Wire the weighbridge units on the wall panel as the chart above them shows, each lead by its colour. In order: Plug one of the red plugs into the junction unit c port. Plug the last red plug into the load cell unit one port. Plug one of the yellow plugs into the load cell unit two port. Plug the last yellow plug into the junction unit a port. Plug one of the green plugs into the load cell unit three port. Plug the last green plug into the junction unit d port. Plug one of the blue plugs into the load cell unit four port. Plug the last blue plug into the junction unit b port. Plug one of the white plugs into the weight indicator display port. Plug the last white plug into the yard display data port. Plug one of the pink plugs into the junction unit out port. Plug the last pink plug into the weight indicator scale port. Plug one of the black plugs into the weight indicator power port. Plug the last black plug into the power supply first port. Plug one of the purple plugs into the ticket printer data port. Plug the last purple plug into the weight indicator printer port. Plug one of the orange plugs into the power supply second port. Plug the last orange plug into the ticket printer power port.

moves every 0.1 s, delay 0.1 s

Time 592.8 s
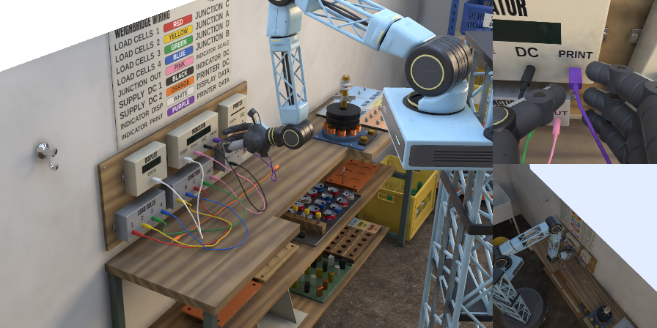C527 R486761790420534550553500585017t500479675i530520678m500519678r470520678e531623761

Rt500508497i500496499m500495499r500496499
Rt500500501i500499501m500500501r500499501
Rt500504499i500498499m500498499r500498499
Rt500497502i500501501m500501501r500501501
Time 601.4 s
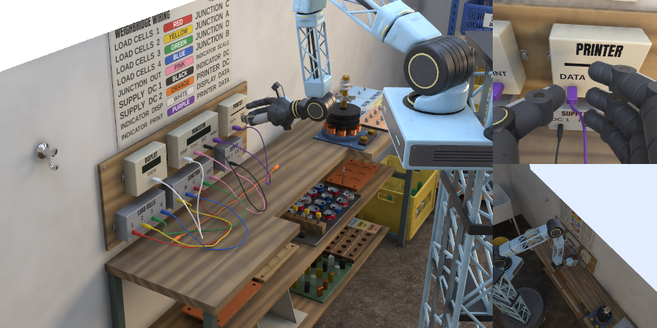C527 R505748814420534549552500586022t500477676i530523678m500522678r470522678e549610773

R494509505t500496500i500502500m500503500r500503500
R493511506t500496500i500503500m500503500r500503500
R494511506r500503500
R496511504m500502500e494512500
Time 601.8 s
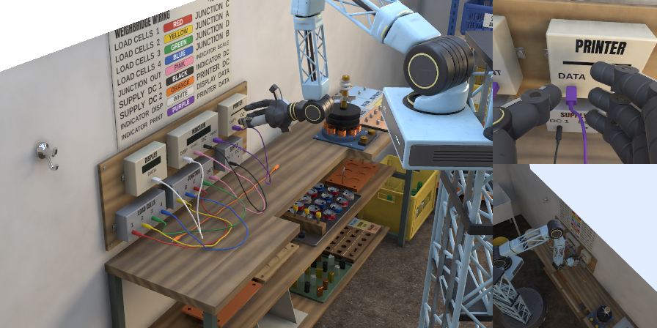C527 R503751816420534549552500586029t500473676i530525678m500525678r470525678e548613774

R497511503
R498511501
R499511500m500499500
R499511501r500499500
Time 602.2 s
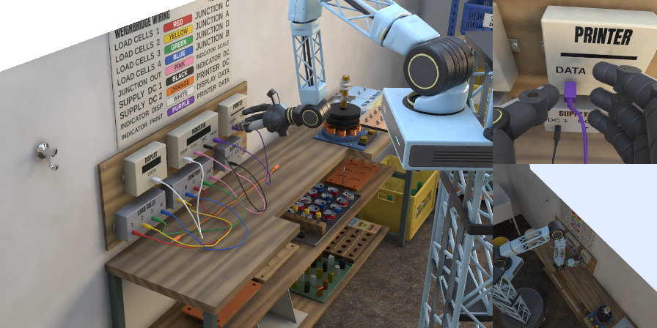C527 R502755817420534549552500586033t500471676i530527678m500527678r470527678e546618775

R499510500t500504500i500497500m500497500r500497500
R499509498t500503499i500499500m500499500r500499500
R500507496t500512497i500495499m500495499r500495499
R500504496t500502500i500498500m500498500r500498500
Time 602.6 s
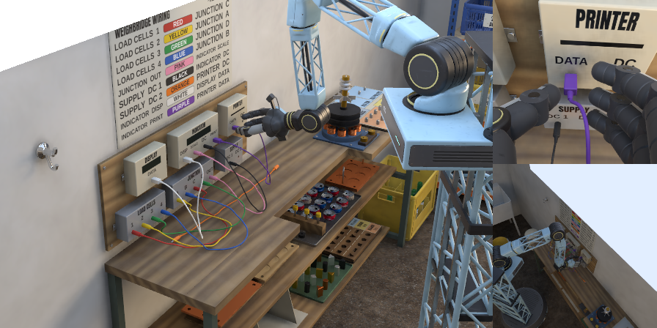C527 R501759817420534549552500586029t500473676i530525678m500525678r470525678e546622776

R500502497t500504500i500496500m500496500r500496500
R500501498i500497501m500496501r500497501
Rt500502501i500496501r500496501
Rt500504499i500498499m500498499r500498499
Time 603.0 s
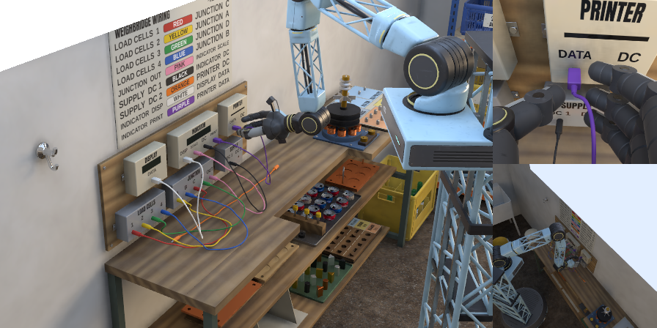C527 R501761816420534549552500585021t500478675i530522678m500522678r470522678e545623776

Rt500516494i500491497m500492497r500491497
Rt500501501i500497500m500497500r500497500
Rt500501502i500497501m500497501r500497501
Rt500498503i500498501m500498501r500498501
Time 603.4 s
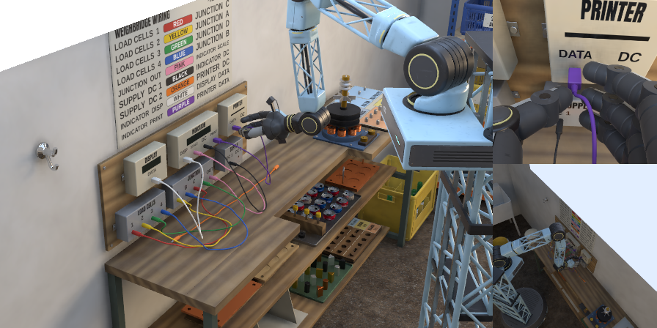C527 R501761816420534549552500586006t500487673i530516677m500516677r470516677e545623776

Rt500502501i500496500m500496500r500496500
Rt500504500i500495500m500495500r500495500
Rt500505500i500496500m500496500r500496500
Rt500502500i500496500m500495500r500496500
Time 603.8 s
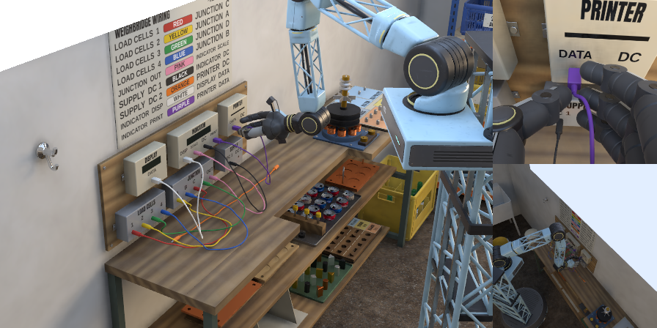C527 R501761816420534549552500586005t500485676i530513678m500513678r470513678e545623776

Rt500499500i500495500m500495500r500495500
Rm500494499
Ri500495500m500493499r500495500
Ri500495500m500497499r500495500
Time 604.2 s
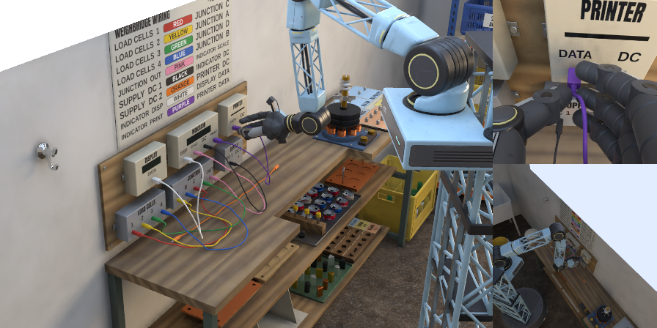C527 R502761816420534549552500585003t500484676i530508678m500511679r470508678e545623776

Rt500503499i500499500r500499500
Rt500512495i500496498m500493497r500496498
Rt500519491i500493496m500489495r500493496
Rt500514494i500496498m500491497r500496498
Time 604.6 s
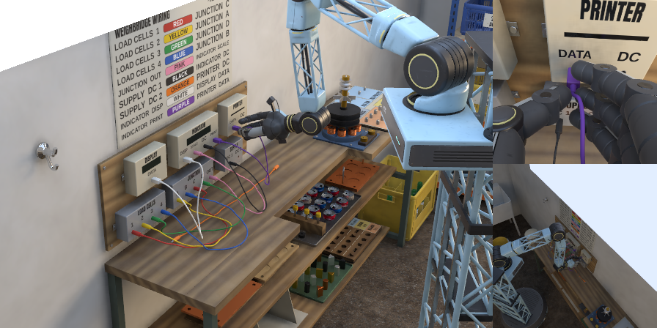C527 R502761816420534549552500585002t500485676i530504678m500510679r470504678e545623776

Rt500512495
Rt500512495
Rt500513495
hold
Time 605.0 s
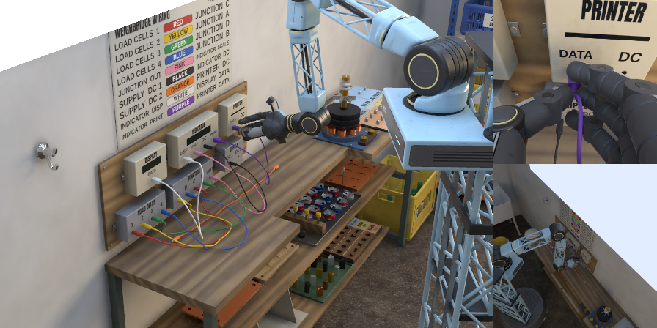C527 R501761816420534549552500586001t500486676i530500675m500510678r470500675e545623776

Rt500514494i500499500r500499500
Rm500489496
R499500501t500520490i500495498m500485495r500495498
R498499501t500523488i500494497m500484494r500494497
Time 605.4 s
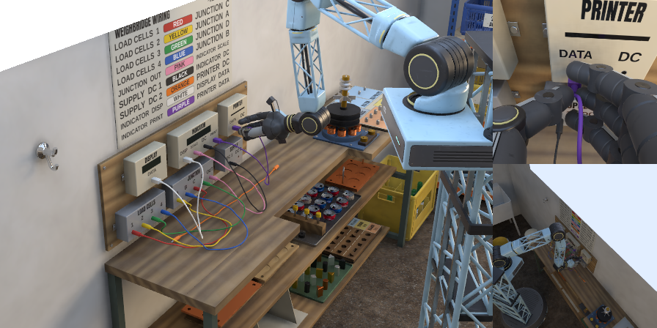C527 R501761816420534549552500586000t500487676i530500675m500511679r470500676e545623776

R497499502t500526486i500494497m500482493r500494497
R496499503t500528484i500494497m500480492r500494497
R495499503t500531482i500494497m500478491r500494497
R494499504t500531481
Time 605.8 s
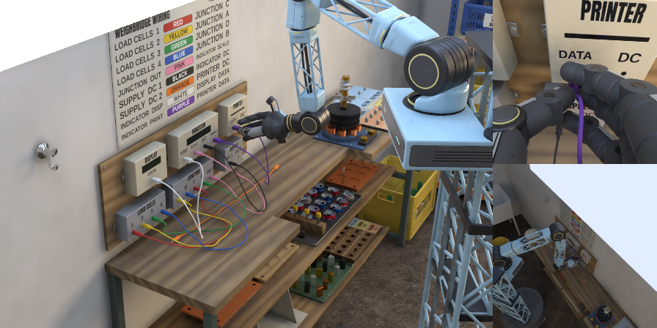C527 R501761816420534549552500586000t500488676i530493672m500511679r470493672e545623776

R493500504t500531481m500476490
R492500505
R491500506m500476491
R491499507
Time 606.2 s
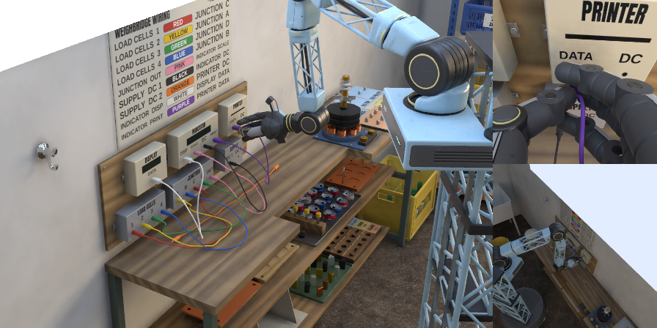C527 R501761816420534549552500586000t500490675i530489670m500513678r470489670e545623776

R490499508
R489499508
R488499509
R487500510
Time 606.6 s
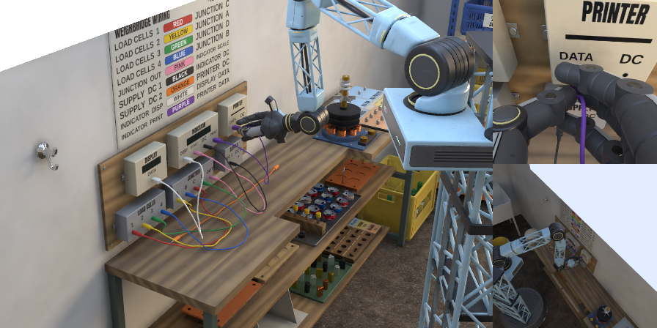C527 R500761816420535549552500585000t500490675i530489670m500513678r470489670e545623776

R499501501500500500500
R499500501
hold
Rt500528483m500474490
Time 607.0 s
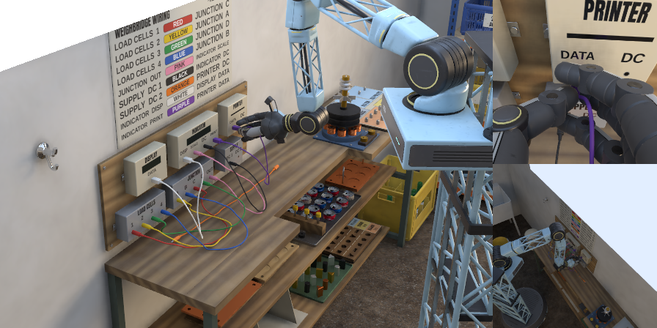C527 R500761816420535549552500585000t500492674i530489670m500514679r470489670e545622776

hold
hold
hold
hold
R498499504501500501500
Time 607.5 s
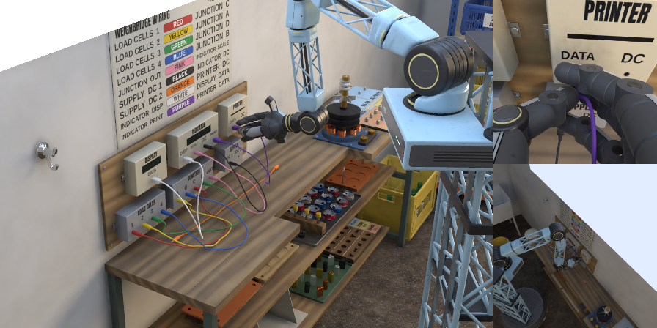C527 R500761816420535549552500585000t500492674i530489670m500514679r470489670e545622776

R497499505
R496499506
R496499507
R495499507
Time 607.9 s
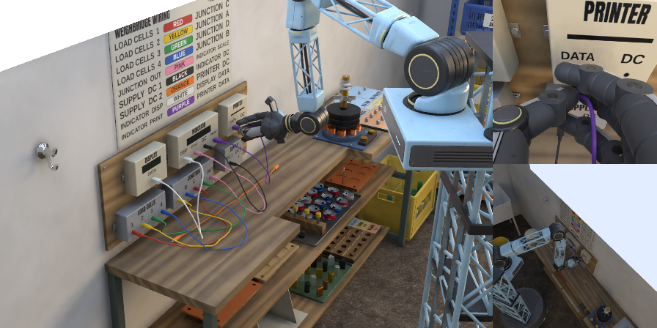C527 R500761816420534549552500586000t500492674i530489670m500514679r470489670e545623776

R494499508
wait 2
R497500509
R499500510
hold
R499499510
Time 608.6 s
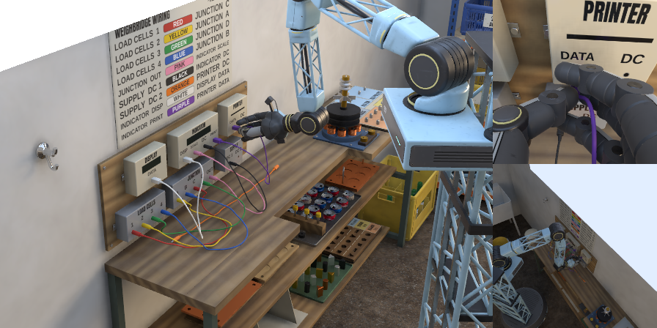C527 R500761816420534548552500586000t500492674i530489670m500514679r470489670e545623776

hold
hold
R500501501500500500500
hold
hold
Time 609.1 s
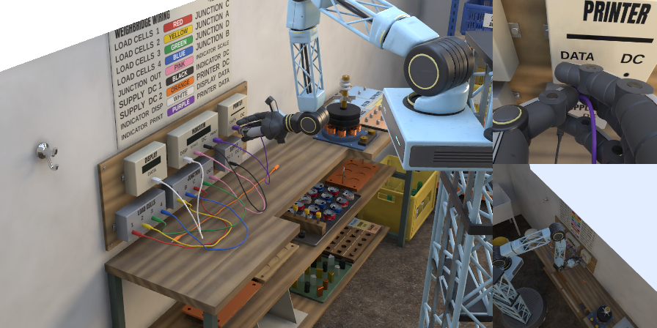C527 R501761816419534548551500586000t500492674i530489670m500514679r470489670e545623776

hold
R500500502
hold
R500500500
